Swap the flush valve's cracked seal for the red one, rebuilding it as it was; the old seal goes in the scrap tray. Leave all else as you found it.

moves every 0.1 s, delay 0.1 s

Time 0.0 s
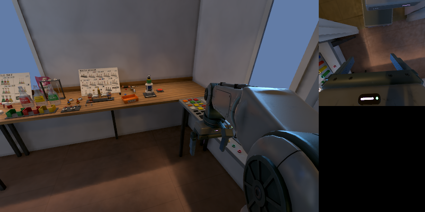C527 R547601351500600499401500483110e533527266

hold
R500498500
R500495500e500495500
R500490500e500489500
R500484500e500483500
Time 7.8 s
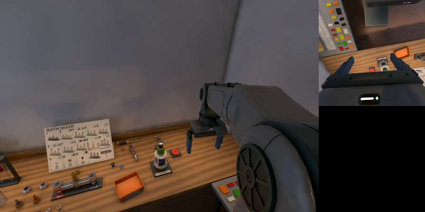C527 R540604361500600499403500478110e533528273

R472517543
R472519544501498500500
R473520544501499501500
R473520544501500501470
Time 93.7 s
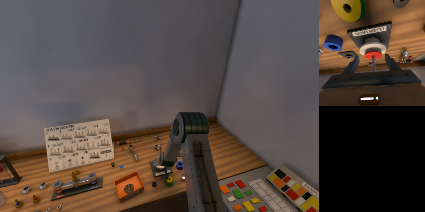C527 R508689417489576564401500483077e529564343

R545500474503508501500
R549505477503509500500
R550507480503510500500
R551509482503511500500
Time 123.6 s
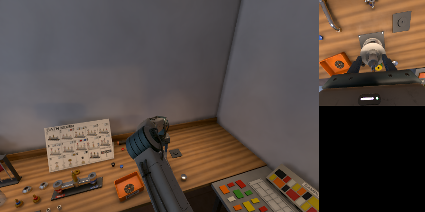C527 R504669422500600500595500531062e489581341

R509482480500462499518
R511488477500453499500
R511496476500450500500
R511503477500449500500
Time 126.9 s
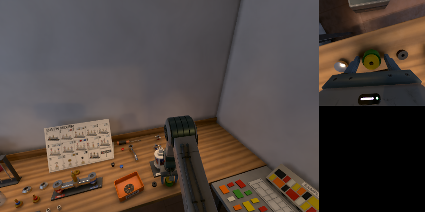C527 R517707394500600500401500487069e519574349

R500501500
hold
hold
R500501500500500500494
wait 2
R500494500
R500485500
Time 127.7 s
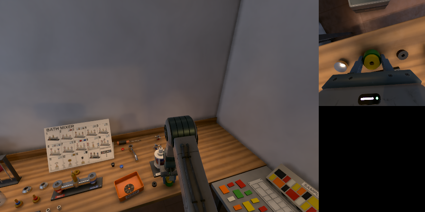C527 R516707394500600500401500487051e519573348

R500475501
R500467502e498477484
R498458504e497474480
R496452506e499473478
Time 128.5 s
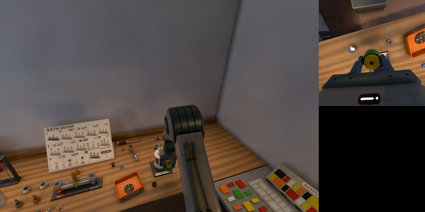C527 R514672399500600500401500486051e518555333

R489456525
R488459528499498500500
R486466531
R485475532500498500500
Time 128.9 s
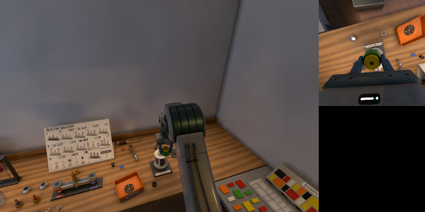C527 R509653410500600500401500483051e517556334

R487487529
R490499523
R493512515
R496520507501499500500
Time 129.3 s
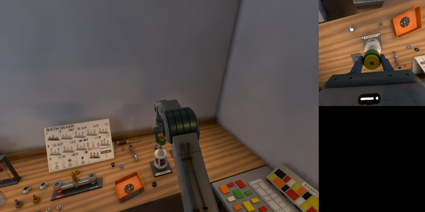C527 R504650422500600499402500482051e515563340

R499521503
R500519500
R500513500
R500508500
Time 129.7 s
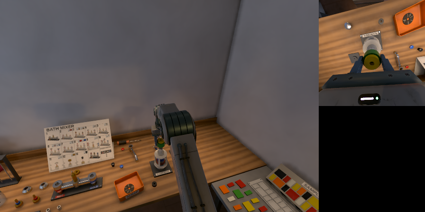C527 R503657423500600500402500481051e515566342

hold
hold
hold
R500506499
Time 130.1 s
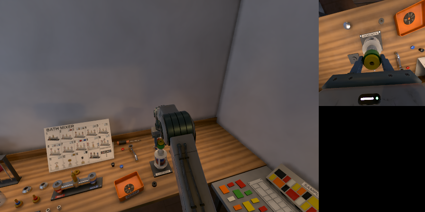C527 R503658423500600500402500481051e515566342

R500511499
R500514500
R500514500
R500514500
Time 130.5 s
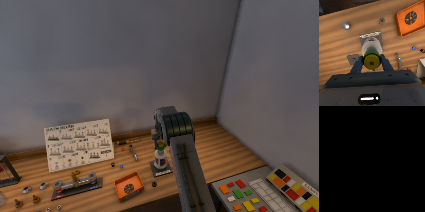C527 R503663423500600500402500481051e514568344

R500514500
R500514500
R500513500
R500510500
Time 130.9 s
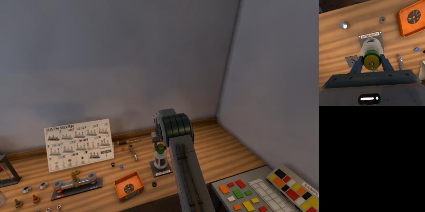C527 R503669423500600500402500481051e514570345

R500507500
hold
hold
hold
R501501500500500500519
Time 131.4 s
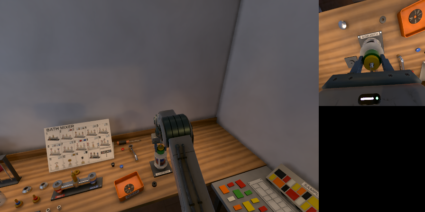C527 R503670423500600500402500481051e514571346

hold
R500501500
hold
R500499500
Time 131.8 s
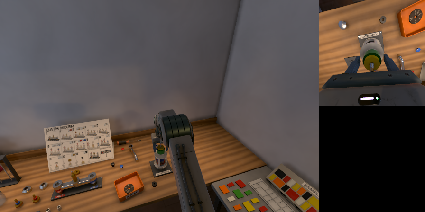C527 R503670423500600500402500481070e514571346

R500490500
R500479499
R498471494
R497471488500499500500
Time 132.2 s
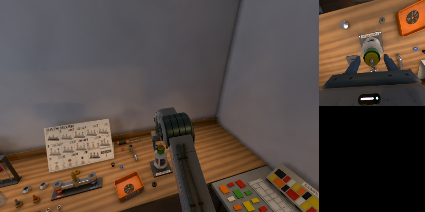C527 R503662422500600500402500481070e514567343

R494485480500498500500
R491504473499497500500
R490524469499497500500
R490537468500497500489
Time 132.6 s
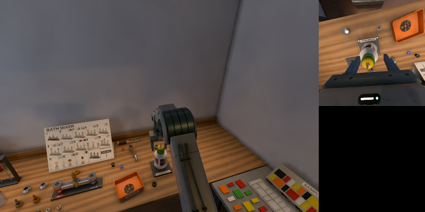C527 R500662411500600500403500478070e513560337

R491544469500497500500
R492546471500497500500
R492548474500497500500
R492548476500497500500
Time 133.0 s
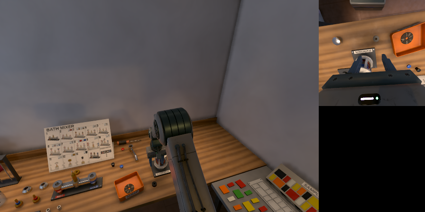C527 R496684397500600500404500472059e510561337

R493547479500497500500
R495544483500498500500
R497535489
R498524494500499500500
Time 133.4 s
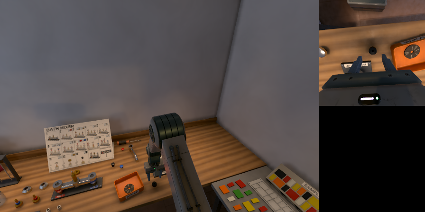C527 R494699391500600500405500470059e506569342

R499514497
R500507499
hold
R500502501
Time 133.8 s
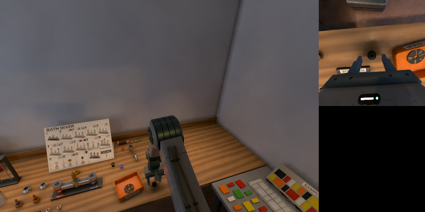C527 R494703390500600500405500469059e506571344

hold
R500501500
R500501500500500500494
R500506500
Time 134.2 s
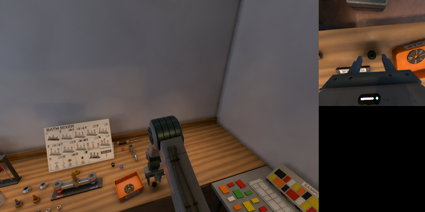C527 R494703390500600500405500469057e506572344

R501511500
R501512500
R500511500
R500509500
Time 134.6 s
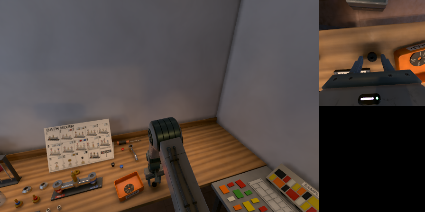C527 R494708390500600500405500469053e505575346

hold
R500502500
R500502500500500501467
hold
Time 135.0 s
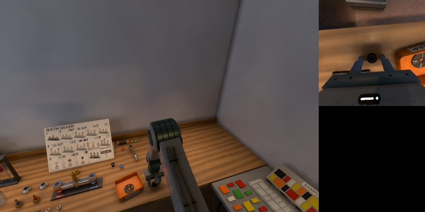C527 R494708390500600500405500469038e506575346

hold
hold
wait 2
R500489500500499500500
R500476500500495499500
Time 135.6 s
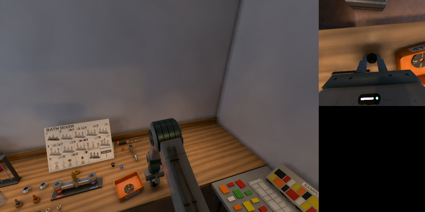C527 R494707390500600500405500469028e506574345

R501464502500480499500
R502459503500464500500
R502461505500454500500
R502465506500448500500
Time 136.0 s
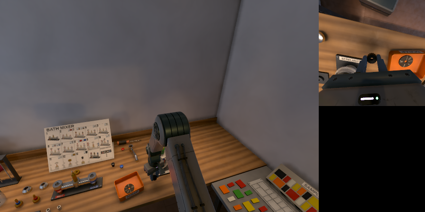C527 R494688392500600500437500423028e513564340

R502468508500446500500e523486494
R503469510500446500500e523488494
R504469511500446500500
R504469513500446500500
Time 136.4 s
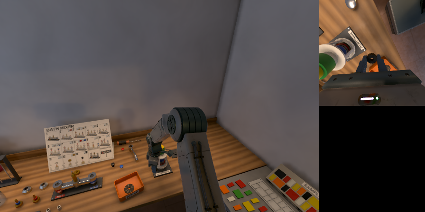C527 R495676396500600500503500400028e524559338

R505471515500446500500
R505472516501446500500
R505473518501445500500
R506474520500445500500
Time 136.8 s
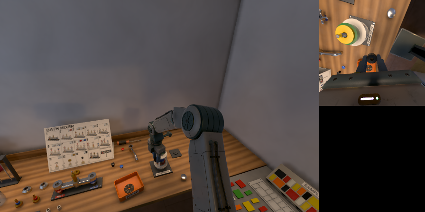C527 R497663403500600500575500434028e534558338

R507476523500446500500
R508478525500447500500
R509480529501451500500
R509483532501458500500
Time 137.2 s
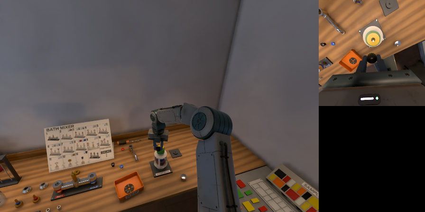C527 R501652416500600500599500513028e541564343

R508493528500474500500
R506502520500488500500
R502506510
R501506503
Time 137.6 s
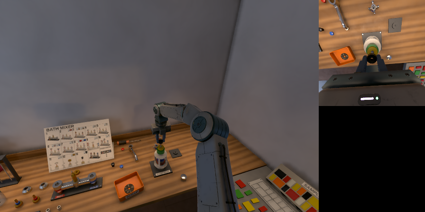C527 R503652423500600500595500530028e542571347

R500504500
hold
hold
hold
R500505499
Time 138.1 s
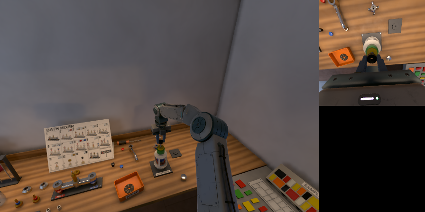C527 R503652423500600500595500530028e542571348

R500509499
R501511500
R501512501
R500513500
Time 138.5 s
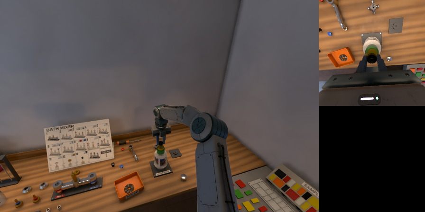C527 R503657423500600500595500530028e542573349

R500512500
R500509500
R500506500
hold
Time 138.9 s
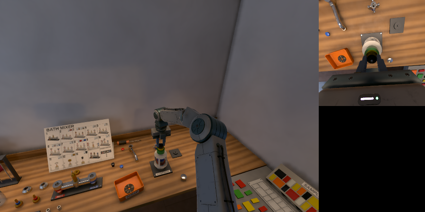C527 R503660423500600500595500530028e542574349

hold
R500502500500505500500
R500502500500512500500
R500502500500523500500
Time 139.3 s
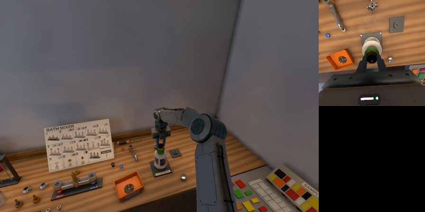C527 R503660423500600500597500522028e542574349

R500502500500533500500
R500502500500542500500
R499502500500549500500
R499502500499553500500
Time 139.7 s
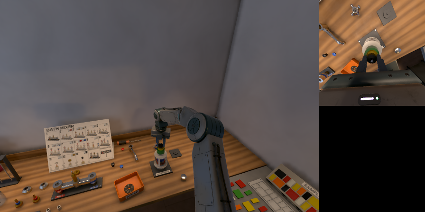C527 R503660423500600500593500463028e537571348

R499502500499553500500
R499502500500553500500
R499502500500553500500
R499502500499553500500
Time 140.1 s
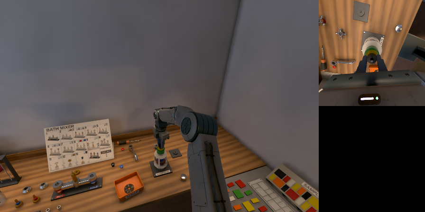C527 R503660423500600500539500408028e532569347

R499502500500553500500
R499502500500553500500
R498502500500553501500
R498502500500552501500
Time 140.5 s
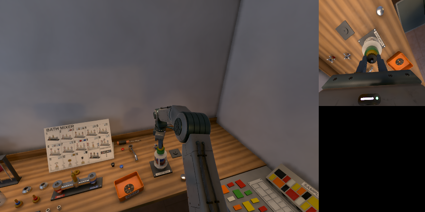C527 R503660423500600500461500408028e526567345

R498502500499552501500
R498502500499553501500
R498502500500553501500
R498502501500553501500
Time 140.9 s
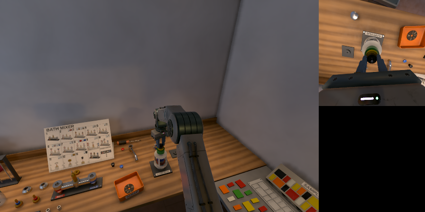C527 R503660423500600500404500472028e520567344

R498502501499553501500
R498502501500553501500
R498502501500553501500
R498503500500553501500
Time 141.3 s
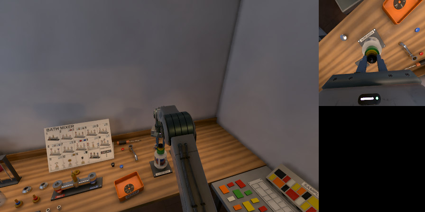C527 R503660423500600500408500540028e514567343

R498503500500553501500
R498503500500552501500
R498503500500552501500
R498503500500553501500
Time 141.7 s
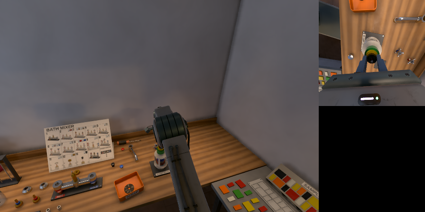C527 R503660423500600500463500593028e508568342

R498503500500553501500
R498503500500553501500
R497503500500553500500
R497503500500553500500
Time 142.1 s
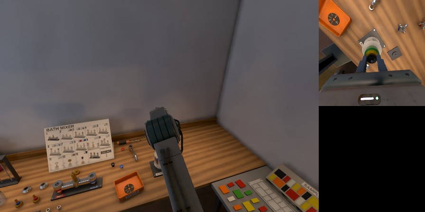C527 R503660423500600500550500587028e502570342

R497503500500553500500
R497503500500553500500
R497503500500551500500
R497503499500542500500
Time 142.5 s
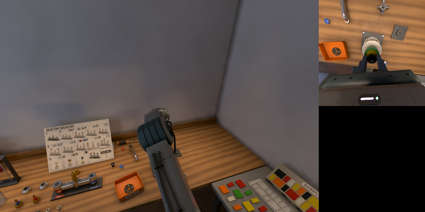C527 R503660423500600500593500535028e497573341

R497503499500531500500
R497503499500517500500
hold
hold
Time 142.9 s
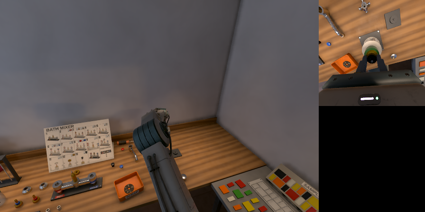C527 R503660423500600500600500506028e494574341

R500501500500500500500
hold
hold
R499501500
R500501500500500500500
